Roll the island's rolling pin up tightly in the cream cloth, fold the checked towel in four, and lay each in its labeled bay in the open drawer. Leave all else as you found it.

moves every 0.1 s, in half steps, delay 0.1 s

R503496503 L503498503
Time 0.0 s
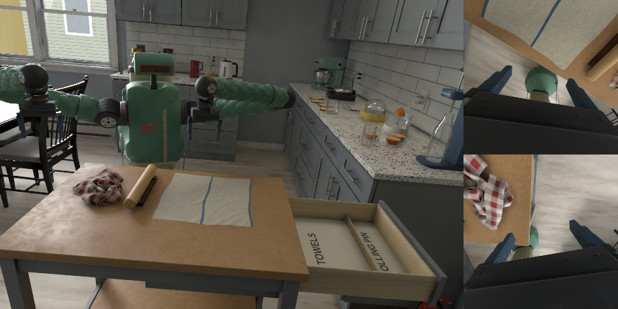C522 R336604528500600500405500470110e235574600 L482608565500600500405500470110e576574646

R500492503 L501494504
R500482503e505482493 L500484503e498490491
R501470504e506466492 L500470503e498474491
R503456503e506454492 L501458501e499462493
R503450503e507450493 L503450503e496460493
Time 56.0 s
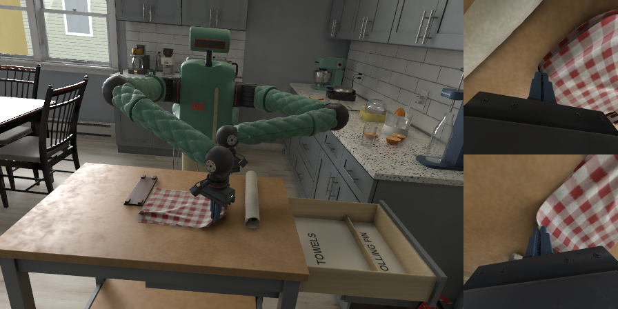C522 R499643472501599512419494558003e403557544 L505642517498599490418493443002e618574578

R463434495515476490500 L478434493489532496500
R451428487513484491500 L472426487489536496500
R441428485510492491500e487498501 L468426485490536498500
R439428485509496492500e484496503 L466428485490536498500
R439426485509498492500e489498502 L468428485490536498500
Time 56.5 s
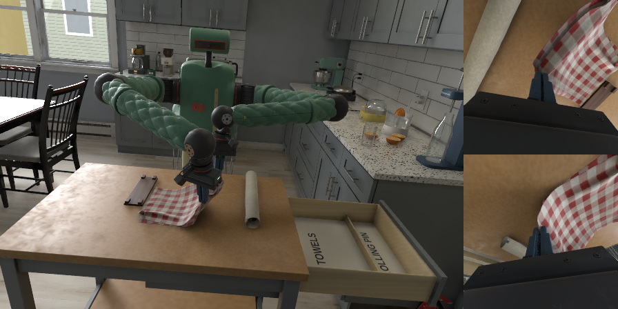C522 R488625469508597525410496544003e395556546 L498624514496598480404491472002e615564577

R437428483509498492500e493500501 L468428485492538499500
R433428482509498492500e493502501 L466428482493536498500
R432428483507500493500e493500501 L462428481493536498500
R423426480506506495500e490496504 L456426477493536498500
R418428482504508496500e488494505 L450428477494534500500
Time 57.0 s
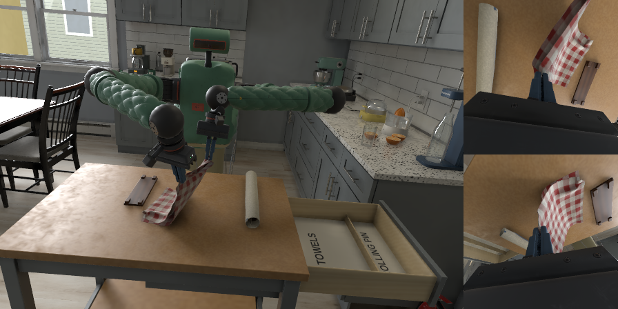C522 R470605464515593533410499543003e386551548 L489605508490596475401491508002e610556574

R413432483503512497500e484494506 L446434473497530500500
R410434483501516499500e483496505 L442436468497526500500
R408440483500520500500e480492507 L440440468499524499500
R409444484500522500500e481492509 L438442466500522500500
R408442483499522501500e484492509 L437442465500522500500
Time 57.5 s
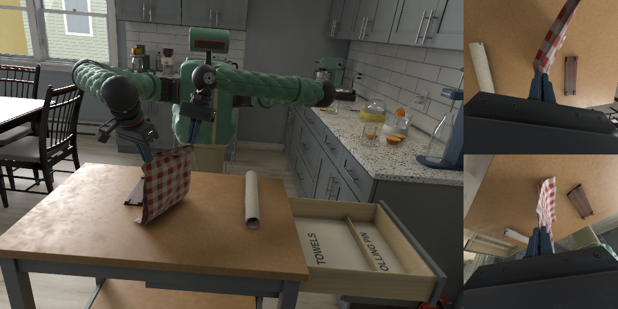C522 R446588459522592533417500555003e374546553 L473588499484596476406492533002e597549568

R406442484499522501500e487494506 L438444466500522500500
R407442486499522501500e491494505 L440442465500522500500
R410444486499522501500e499494501 L441444467500520500500
R412444485500522503500 L441442467500520500500
R413444486500522503500 L444446467500520500500
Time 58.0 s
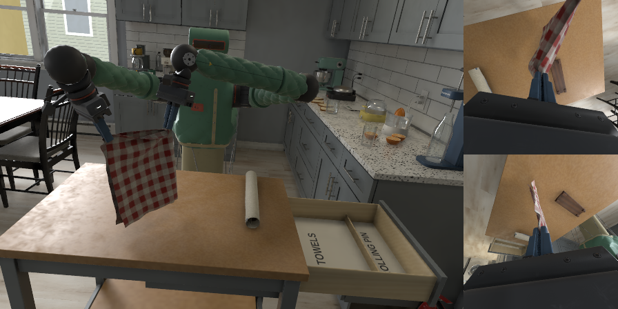C522 R421573455529592528429500571003e363540559 L455573488479596480415492552002e577544562

R431454489497518503500 L458456473500516500500
R450468491497514503500 L471468483500512500500
R473482497 L489482494
L503494500e476502494
R500496500500502503500
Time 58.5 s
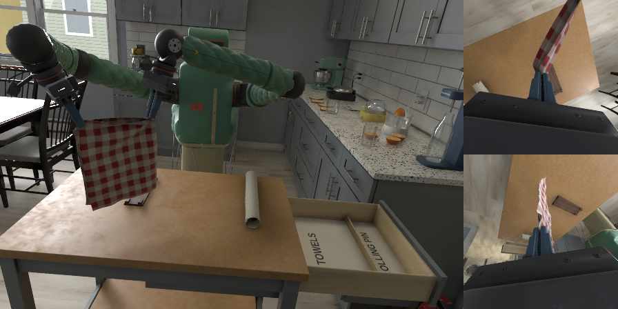C522 R407565452532592524438501578002e360537562 L445565482476595482421492561002e563542559

L507498505
hold
L504498504
hold
hold
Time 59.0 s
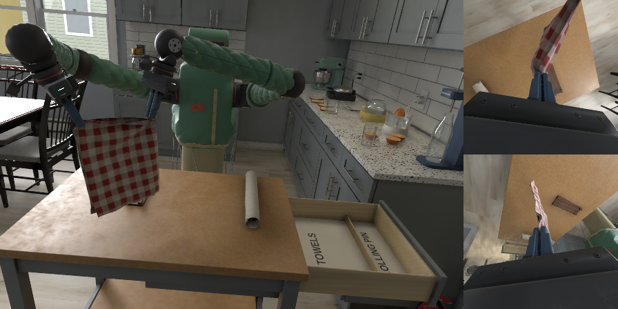C522 R407565452532592525438500579002e360538561 L445565482476595482422492561002e563541559

hold
hold
hold
hold
B501500503
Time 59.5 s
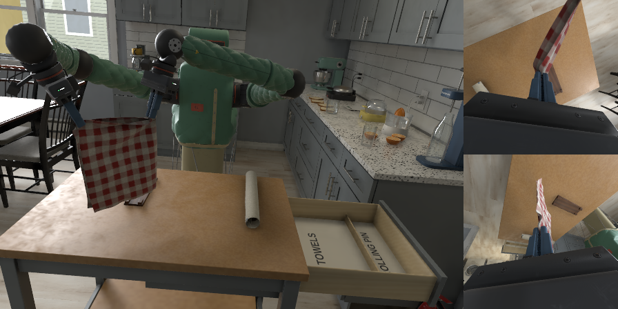C522 R407565452532592525438500579002e360538561 L446564482476595482421492561002e563541559

B502500510
B504500519
B506501529
B508501539
B510501548
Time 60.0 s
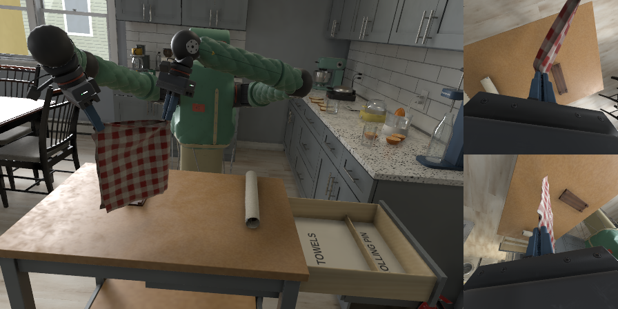C522 R426565446530591527433500574003e369538553 L462564478477595480417492555002e572541563

B512501557
B513501564
B514502570
B515502575
B516502576
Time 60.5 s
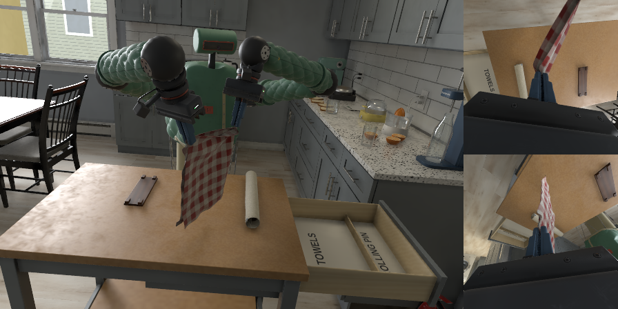C522 R488565434523592533417500556002e406538527 L516564474482595475407492535002e601541582

B516503580
B516503578
B516502578
B515502573
B514502571
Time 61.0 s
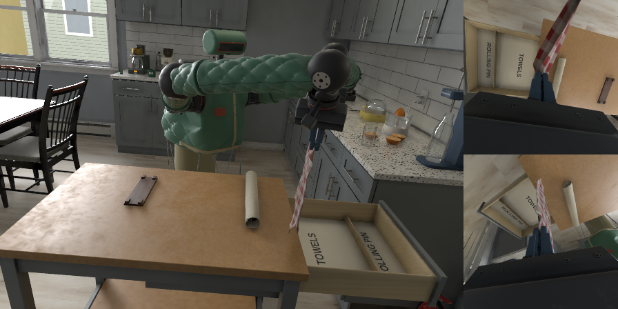C522 R568565442512592538404500530002e461537506 L582565488490595471401492506002e632541615

B513501563
B511501556
B509501548
B508501539
B506501529
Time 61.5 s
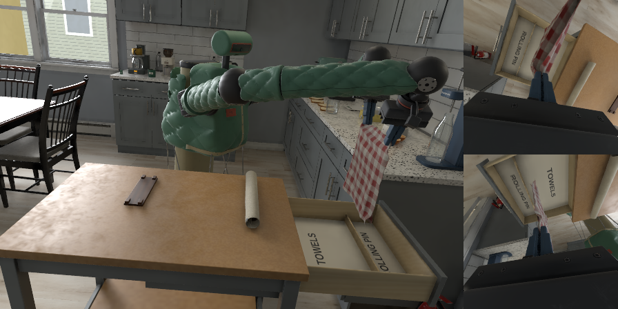C522 R622565462503592540400500508002e507537501 L627564510497595470402492484002e648540647

B504500519
hold
hold
hold
hold
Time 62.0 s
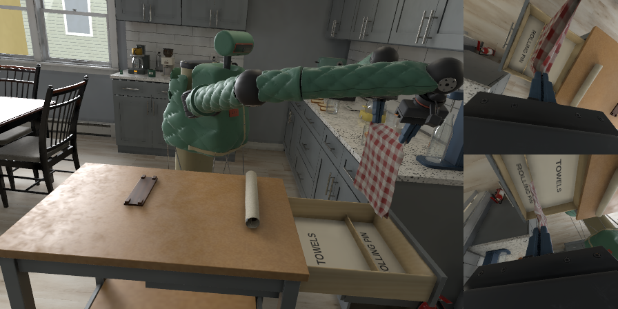C522 R633565467502592540400500504002e519538501 L635564516499595470402492479002e652540656

hold
R503500503
hold
hold
hold
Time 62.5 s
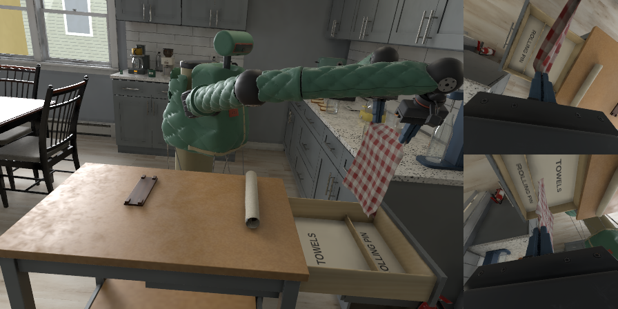C522 R634565468501592540400500504002e519538502 L636565516498595470402492480002e652541656

hold
R498496507500500500500 L500496506500500500500
hold
R500498503
hold
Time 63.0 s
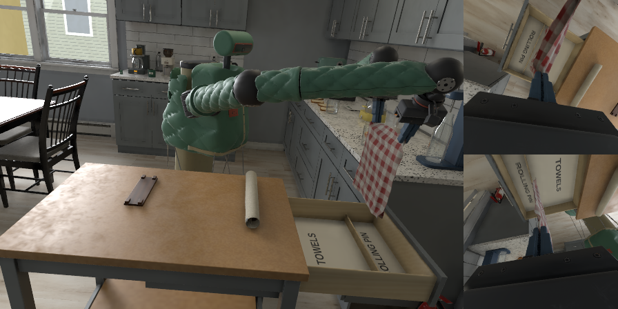C522 R633564468502591541400500504002e519538501 L635564516498595469402492480002e652541656

hold
L500500506
hold
hold
hold
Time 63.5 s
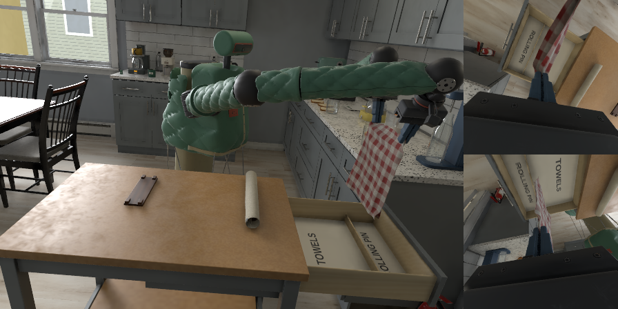C522 R633565468502591541400500504002e519538501 L635564516498595469402492480002e652541656

hold
hold
hold
hold
hold
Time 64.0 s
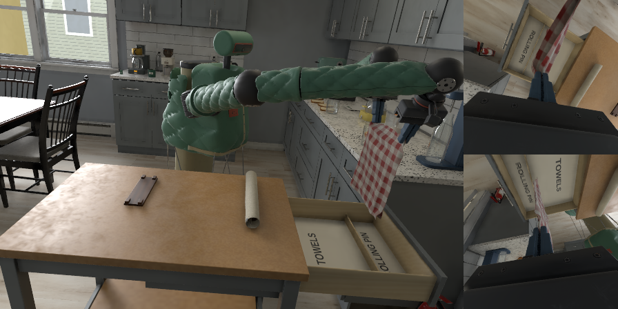C522 R633565468502591541400500504002e519538501 L635564516498595469402492480002e652541656

hold
hold
hold
R498522504 L501522507
R497548505 L499550508
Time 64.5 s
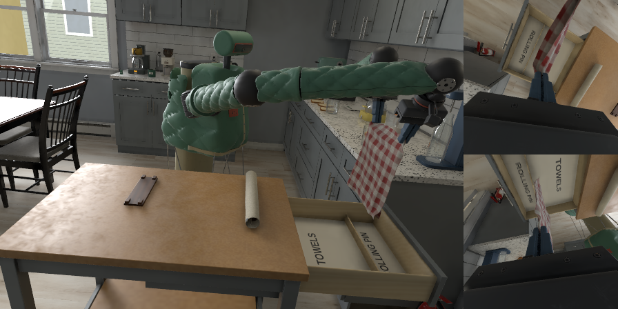C522 R633565468502591541400500504002e519538501 L635565516498595469402492480002e652541656

R498580504 L497580508e513550494
R500600506497500500500 L497600508e514556495
R498608507 L498610510503498500500e514562498
R497610508 L496612511503496500500e512564492
R495610510497500500500 L494610511e510566491
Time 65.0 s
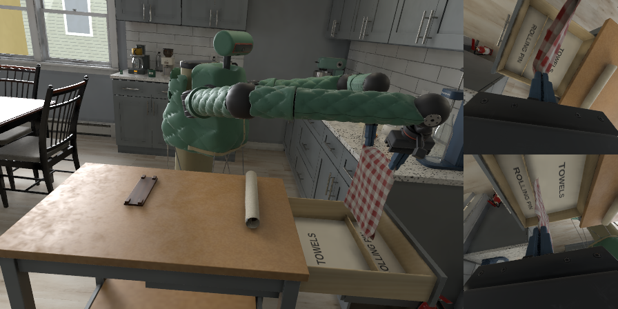C522 R632590469502592540400500503002e514547496 L634590517499595470402492479002e656551658

R492606509 L491606511e509566492
R474592507 L474594513e504556486
R454572506 L454576508
R437556505 L436558506
R429546504 L429546507
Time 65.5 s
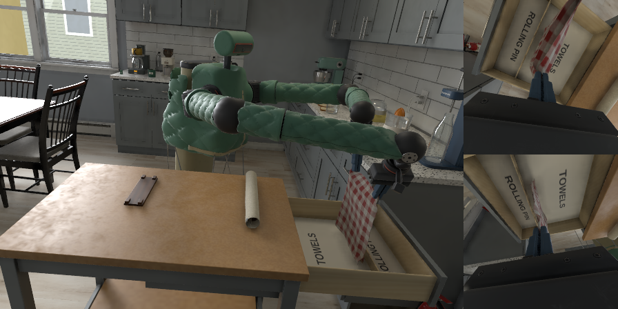C522 R625615470502592539400500503002e504558490 L627615518499595470403492479002e659563658

R426544504e454522484 L427544508
R429546504 L429546507
R429546504 L429548507e485528465
R426552504499500501500 L426554507e483526462
R428556503 L427556505
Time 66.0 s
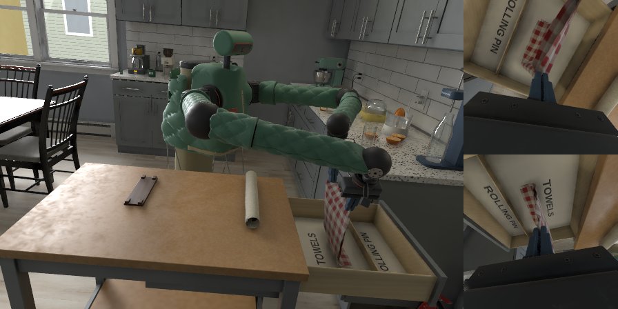C522 R606627471502592539400501503002e484562485 L607628519499595470403492478002e657569653

R430560503 L429558507
R435560504 L436560506
R437564505 L439564506
R440566505e470530497 L440566508e478542460
R442566503e472526498 L443566508e480540462
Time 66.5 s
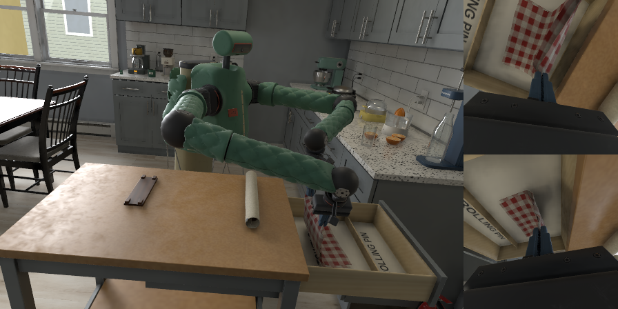C522 R587645471502592539400500503002e467569483 L589645519499595470403492478002e653576645

R452552503e495518497 L451554505e479538468
R466536504e493524498 L464538505
R481518503e501520499 L484518506
L494504505
L500500506
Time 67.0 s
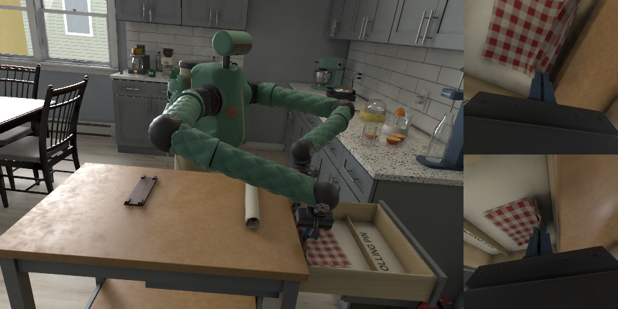C522 R578656472502592540400501503002e458573483 L580656519499595470403492479002e650582640

hold
hold
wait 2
R522500507498500507500 L521500508501498507500
R547502511499498514500 L544502514502496514500
R574508517500496524500 L571508520501496523500
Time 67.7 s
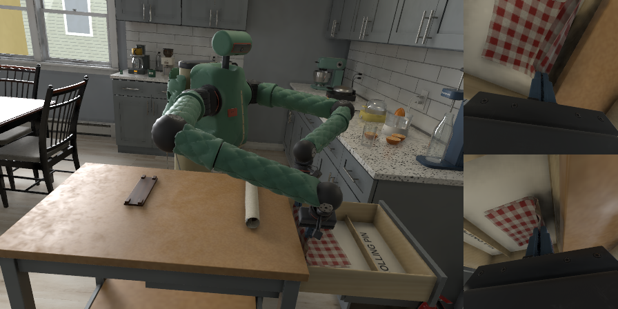C522 R581656473499592540400497503002e461573483 L582656520496595471403489478002e651583642

R591516518498496531500 L585514521501496528500
R595530517497496532500e681512524 L591532518499496533500
R589544510498496531500 L586546512499496533500
R576554502498496528500 L575556506500496530500
R567560500497498527500 L568564501501498528500e496582522
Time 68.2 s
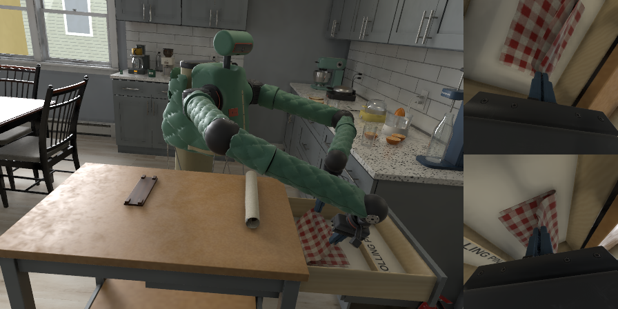C522 R607667475469586540406467499002e507577489 L606666523469590470411461475002e659603660

R554558501494498521500 L555564502501498523500
R541554501495498515500 L544558504499498517500
R525540502496498511500 L528542505499500511500
R515526502498500507500 L518530505501500507500
R507512502 L508516503
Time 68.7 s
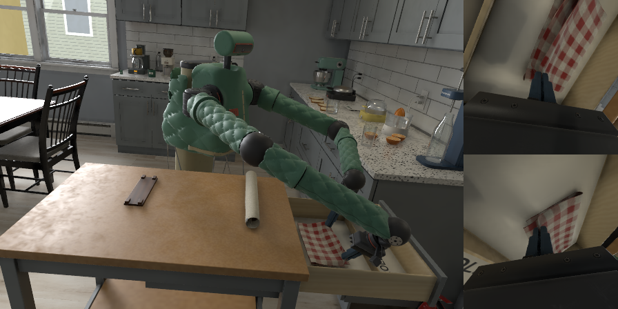C522 R617680475457582538411454499002e528587498 L616680523457585470418449474002e658615664

hold
hold
hold
R503500503 L501500501
R501502504 L500502500
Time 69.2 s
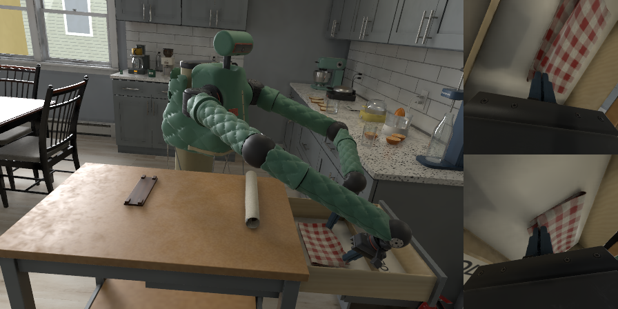C522 R618681475457582538411454499002e530589499 L617681523456585470418449474002e658617664

R500500506
L500498503499500501500
hold
hold
R499496501501500501500
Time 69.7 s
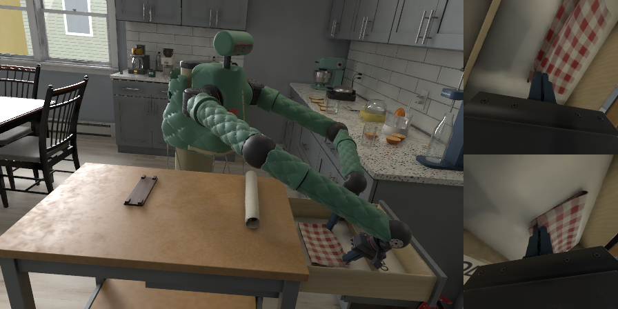C522 R618682476457582538411454499002e531589499 L617682522456584470419448474002e657618664

hold
hold
L501496504
hold
hold
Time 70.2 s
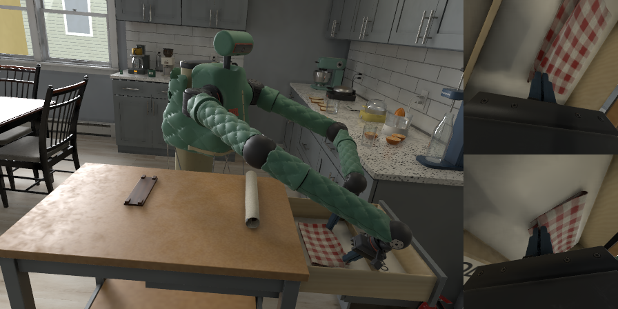C522 R618682476456581538412453499002e531590500 L618682523456584470419448474002e657618664

hold
R496492501500500500517 L494494502500500500518
R493490501 L491490502
R491490502 L493488501
R494490502 L496488501
R506480495 L507480507
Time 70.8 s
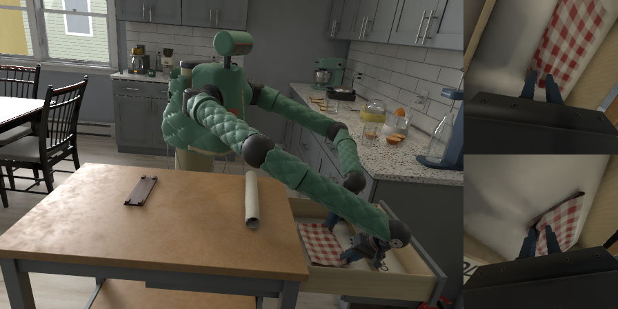C522 R617681475456581539412453499019e530589499 L616680522456584470419448474020e657617664

R518466490499500499500 L520466514500500497500e505484503
R525434489499500487500e526486514 L527432519499500487500e514452501
R523400487500502476500e493460495 L524398519500502476500e517422498
R512374489499504463500e451446474 L513374512501504462500e512396484
R499374499498504456500e419450465 L500370506500504455500e503386473
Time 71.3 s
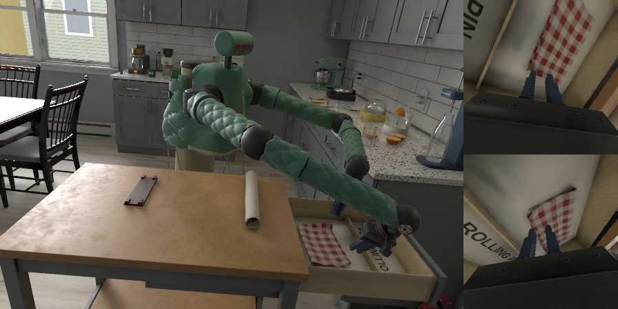C522 R622661472471588539405469500019e522577495 L622660526471591470410463475020e662598666

R487374506497504454500e399450464 L491370511503502455500e500382473
R474380515497504457500e393458466 L488374526508498461500e491386478
R444410533492504470500e381468471 L475388554514490477500e493406493
R413442550487504482500e373478476 L461406580518482490500e497422508
R394462559485502489500e373484484 L451416596521476497500
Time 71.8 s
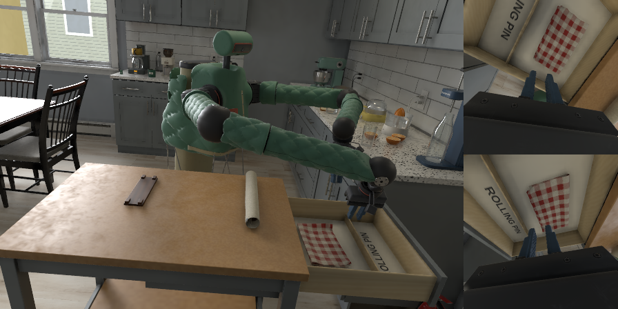C522 R613635477501594533400500504019e493564487 L617631534499597476405492470020e663572665

R387472560485502492500e377490491 L445420601524474503500
R386478558485502495500e385496497 L446426599524474506500
R386480558483502496500e391502503 L452436591522476504500
R386478561483502496500e388504509 L463448570518482505500
R386478561483502496500e391512513 L476468545511488504500
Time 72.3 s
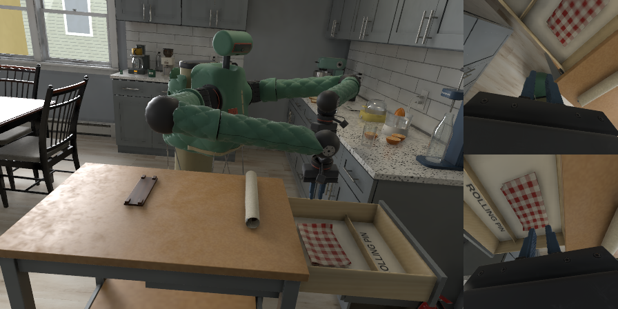C522 R583628492509598517400508505019e455560485 L604611559502600495414499448020e663553672

R386478561483502496500e393518517 L489484523507494502500
R387480560485502498500 L497494508
R387488560486502496500
R389502558487502498500
R394524556492502499500
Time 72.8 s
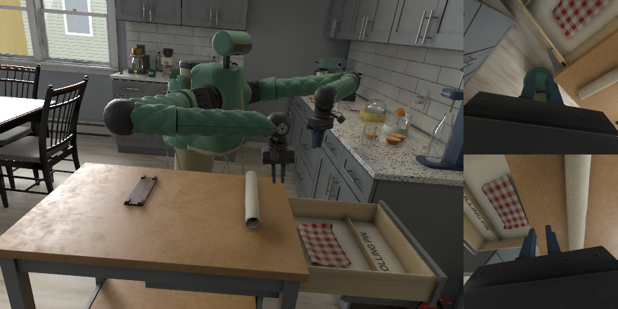C522 R552624508514599502401514505019e421567491 L602608563501600500416500445020e662550674

R406542551
R432540538
R459526526
R482510513
hold
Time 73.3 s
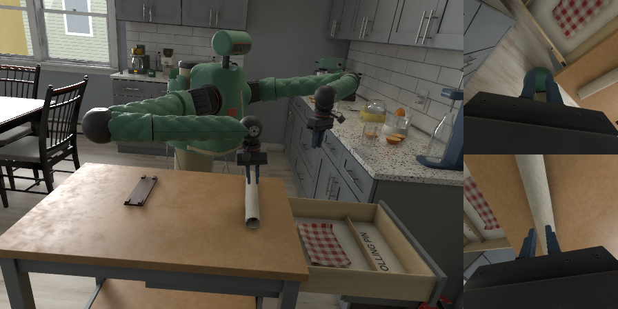C522 R533633518515599499401515505019e401578500 L602608563500600500416500445020e663551674

hold
hold
hold
hold
R501498504
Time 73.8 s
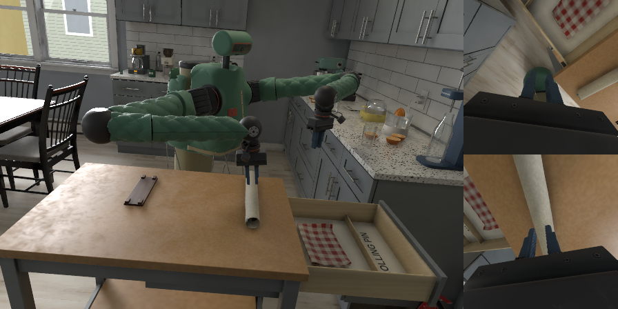C522 R533633518514599500401514506019e400578500 L602608563500600500416500445020e663551674

hold
R501496504
hold
hold
hold
R500498503500500500540 L502512490497502500480
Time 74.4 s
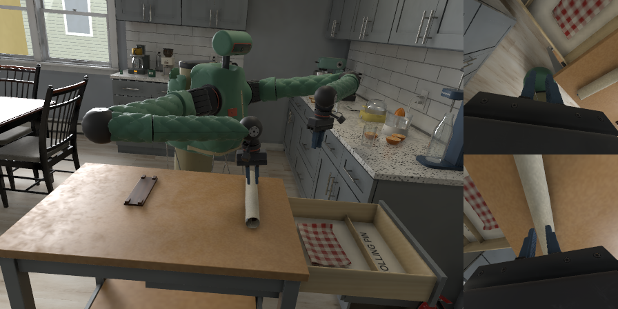C522 R533633518514599500401514506019e401578500 L602608563500600500416500445020e662551674

R500498503500500500540 L507530472494504500500
R500498503500500500540 L516554449492506499500
R500496503500500500534 L522578428487510501500
L525590417484512500500e493568453
L527594412483514499500e488568447
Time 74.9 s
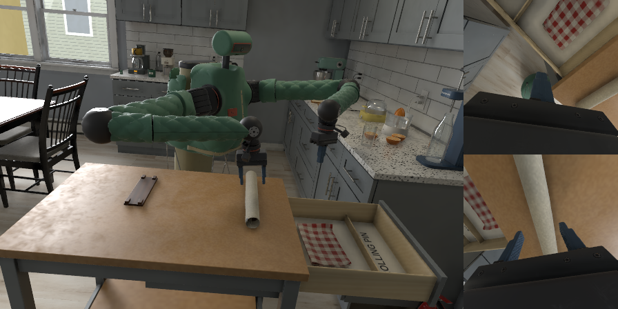C522 R533633518514599500401514506074e401578500 L606623549500600492413496451000e662559668

L525596417483512496500e486574448
L525600422485510498500e485576452
R498500504e507500496 L524612433487508498500e482580455
R499506501e506496498 L523614448490506498500e484580461
R499516501 L524622463e482580468
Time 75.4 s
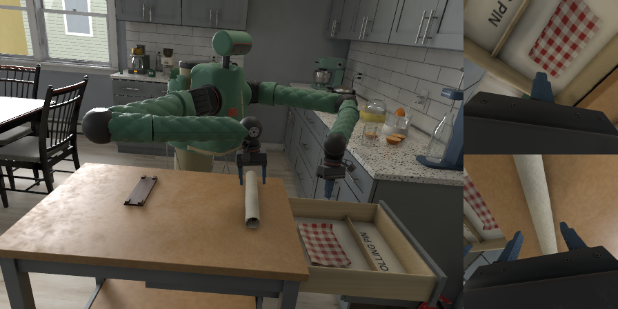C522 R533634518514599500401514506074e401578500 L613656526500598480408492461000e658582654

R500524503497498500500 L521620476e482578473
R501534504 L520598493e487568485
R504538504500500500500 L521566506e493546495
R504536504 L520544517
R503532503 L519532518
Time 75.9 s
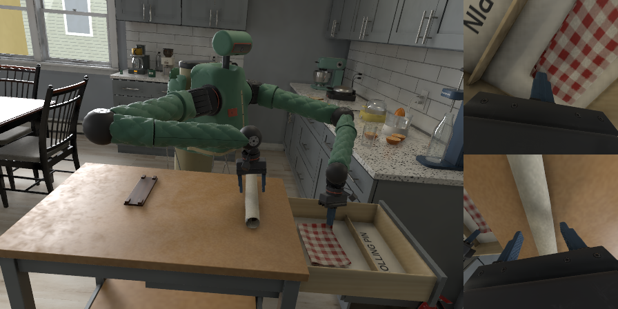C522 R534643518514599499401514505074e402578499 L619679524500598479408492461000e656594652

R504522502 L513520515
R501512501 L509510510
R499506501 L505504506
L500498503
R500496503
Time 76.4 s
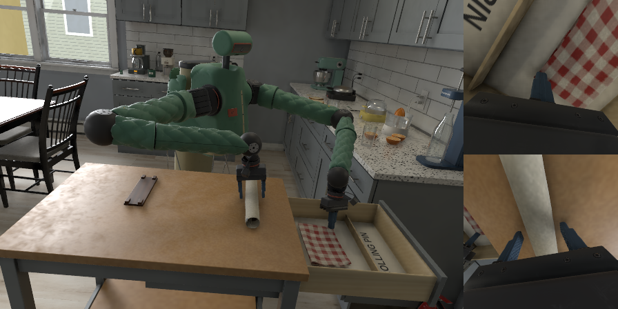C522 R534648518514599499401514505074e403579499 L622684526500598479408492461000e658597655

hold
hold
hold
R500496503500500500460 L498482504
R500496503500500500460 L500462506
R500496503500500500460 L499430508e504466502
